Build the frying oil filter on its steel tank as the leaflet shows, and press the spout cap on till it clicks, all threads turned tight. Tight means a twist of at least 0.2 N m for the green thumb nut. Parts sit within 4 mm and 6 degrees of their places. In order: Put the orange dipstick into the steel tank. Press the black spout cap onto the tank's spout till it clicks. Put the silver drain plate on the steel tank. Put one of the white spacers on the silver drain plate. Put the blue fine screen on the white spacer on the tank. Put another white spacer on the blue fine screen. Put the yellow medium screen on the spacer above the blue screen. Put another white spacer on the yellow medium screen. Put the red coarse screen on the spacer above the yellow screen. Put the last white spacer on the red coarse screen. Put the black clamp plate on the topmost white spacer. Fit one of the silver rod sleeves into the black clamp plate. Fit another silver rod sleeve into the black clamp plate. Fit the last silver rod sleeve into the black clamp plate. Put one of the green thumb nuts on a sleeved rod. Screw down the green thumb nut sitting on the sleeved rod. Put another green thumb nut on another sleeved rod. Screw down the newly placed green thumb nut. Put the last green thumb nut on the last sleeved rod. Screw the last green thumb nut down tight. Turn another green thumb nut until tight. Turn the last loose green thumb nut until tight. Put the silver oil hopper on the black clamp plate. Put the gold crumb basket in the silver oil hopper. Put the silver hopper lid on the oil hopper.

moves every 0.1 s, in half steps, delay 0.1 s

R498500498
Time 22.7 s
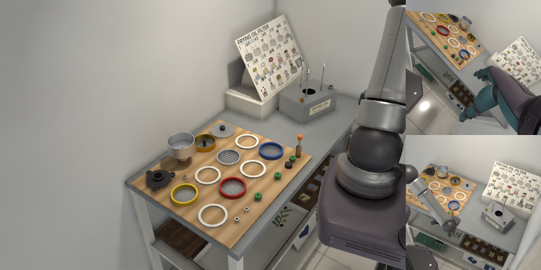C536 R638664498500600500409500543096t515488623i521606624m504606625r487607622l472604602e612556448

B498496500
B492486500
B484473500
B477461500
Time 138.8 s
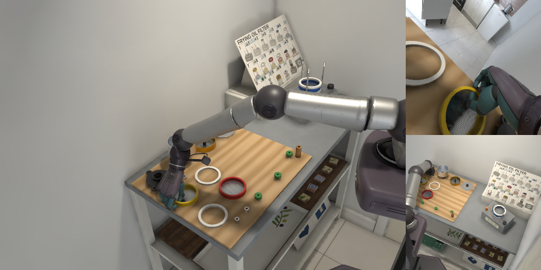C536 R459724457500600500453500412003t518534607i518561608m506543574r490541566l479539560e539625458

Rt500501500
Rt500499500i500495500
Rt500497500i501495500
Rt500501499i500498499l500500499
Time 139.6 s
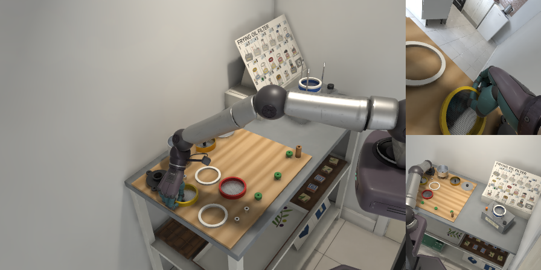C536 R459724457500600500453500412000t518535606i519553607m506544572r490540564l479539557e539625458

R502474500m500500497r500500497
R504462502m500500497r500500497l501501498
R504462502m500500497r500500497l500500498
R504474502
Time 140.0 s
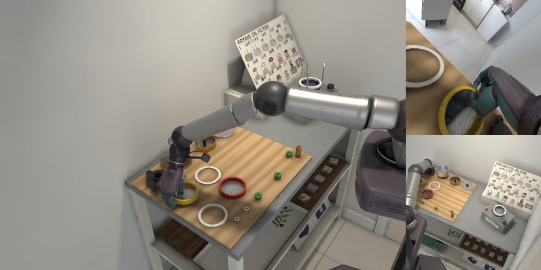C536 R459719457499600500453500412000t518535606i519553607m506544567r490540560l479541554e539620458

Rm500500497r500501497l500500498
R502496500500500498500
hold
R504498500m500501498r499501499l500501499
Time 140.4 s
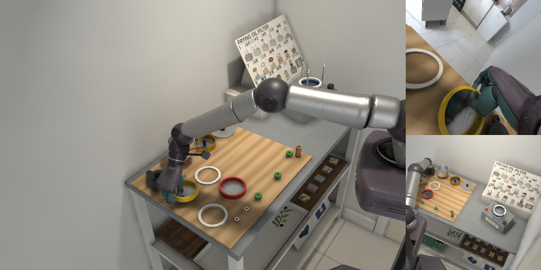C536 R459717457500600500453500412000t518535606i519553607m507544565r490541557l479541552e539619457

R506492502
R513470511
R524444524500504500500r500501499
R546428547500508500500e523414516
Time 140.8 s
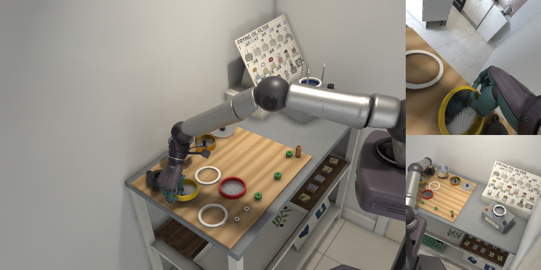C536 R460714458500600500452500412000t518535606i519553607m507545563r490542556l478542551e540615458

R565428567500516500500e536400527
R581438584500524500500e545400535
R587448592500532500500e551408538
R589458591500538500500e553416536
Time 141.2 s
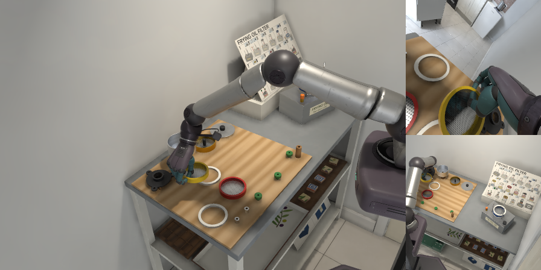C536 R472703471500600500442500419000t518535606i519553607m507545563r490543556l478542551e548597463

R587466588500542500500e555426534
R585468586500544500500e554434530
R583470586500544500500e554440528
R583468586500546498500e552446524
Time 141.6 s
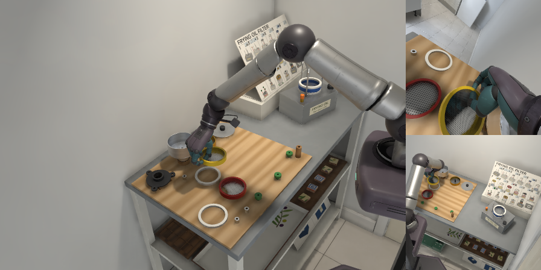C536 R487697486499600500423500436000t518535606i519553607m507545563r490543556l478542551e558585469

R583470584500546498500e552450520
R583470582500546498500e552454518
R583470582500546500500e551458516
R583468584500546500500e549460514
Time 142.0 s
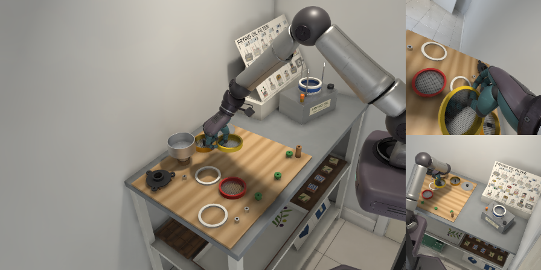C536 R499693499500600500410500457000t518535606i519553607m507545563r490543556l478542551e565578472

R583470584502544500500e547464510
R581470584502544498500e543468509
R581470582500544498500e541472507
R581470584500546500500e539474507
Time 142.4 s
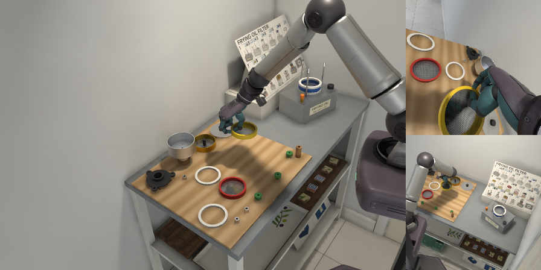C536 R513688513500600500402500482000t518535606i519553607m507545563r490543556l478542551e573571474

R581470584500546500500e537476505
R583470584500546500500e534478503
R583470582500546500500e530482502
R581468582500546500500
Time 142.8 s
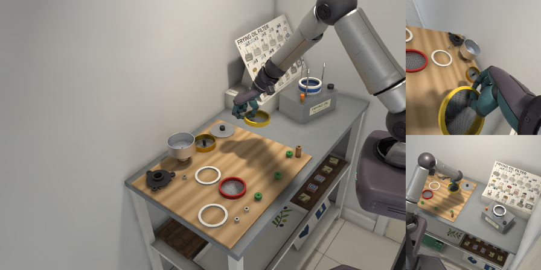C536 R529682530500600500401500514000t518535606i519553607m507545563r490543556l478542551e582566475

R581468582502546498500
R581468584502546498500
R581470582500546500500
R581470582500546500500
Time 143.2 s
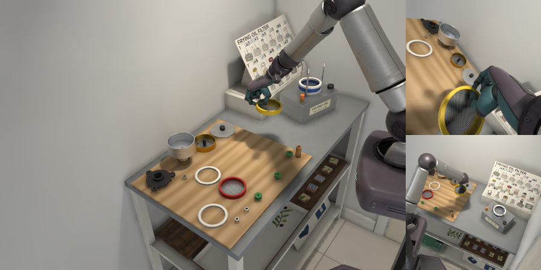C536 R541678542500600500407500537000t518535606i519553607m507545563r490543556l478542551e585564475

R583470582500546500500
R581468582502544500500
R583470582502546500500e501506508
R581470582502546500500e495510508
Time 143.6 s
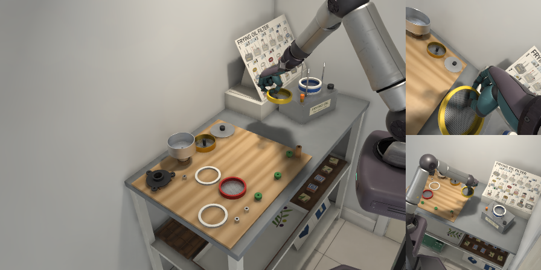C536 R555673557500600500421500561000t518535606i519553607m507545563r490543556l478542551e588564477

R581470582500546500500e491514513
R581468582500544498500e489516515
R581468582500544498500e487520519
R581468582502546500500e486526521
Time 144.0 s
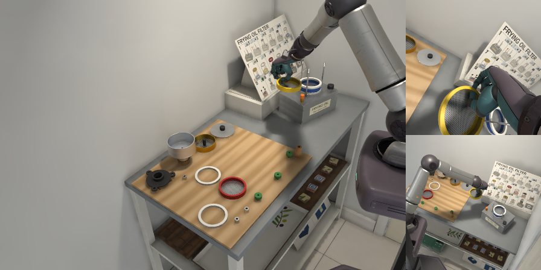C536 R570667573500600500443500582000t518535606i519553607m507545563r490543556l478542551e586566479

R581470582502546500500
R583468582502546500500
R583468584500546500500
R585468586500544500500
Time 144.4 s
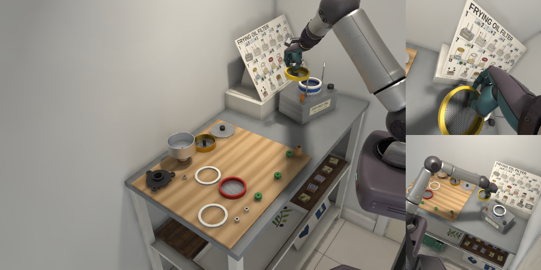C536 R582663586500600500464500593000t518535606i519553607m507545563r490543556l478542551e585570483

R589468589500540500500
R591472591502532498500
R591476591502524498500e529564568
R576492576502516500500e535560563
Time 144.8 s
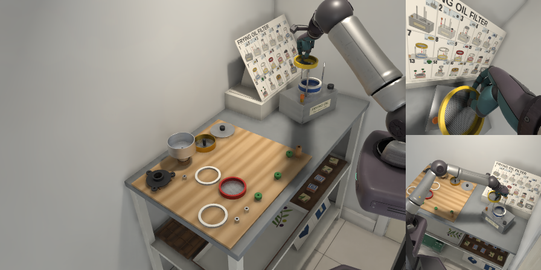C536 R600658604500600500487500599000t518535606i519553607m507545563r490543556l478542551e587582494

R559508558e534552552
R535512531
hold
hold
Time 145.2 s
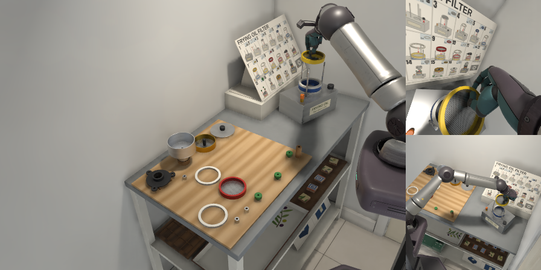C536 R607659612500600500491500600000t518535606i519553607m507545563r490543556l478542551e591588500

hold
hold
hold
hold
R500498494
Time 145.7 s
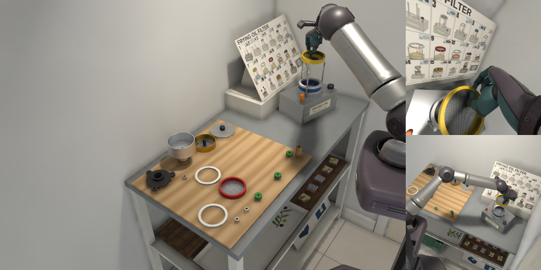C536 R607659612500600500491500600000t518535606i519553607m507545563r490543556l478542551e591588501

hold
hold
hold
hold
hold
